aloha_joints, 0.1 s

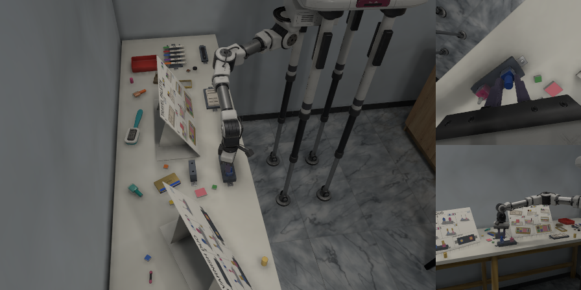R joints -27 92 -100 67 -84 82 -65, 555 553 65, 0 0 -100, 36 93 0, 25. Torso joints 652. Base. Camera 705 1529 1271, -7 -67 -74, -100 9 1
[-0.476, 1.607, -1.750, 1.175, -1.467, 1.424, -1.135, 0.23, 0.652, 0.000, 0.000, 0.000]

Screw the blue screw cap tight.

[-0.476, 1.607, -1.750, 1.175, -1.467, 1.424, -1.127, 0.00, 0.652, 0.000, 0.000, 0.000]
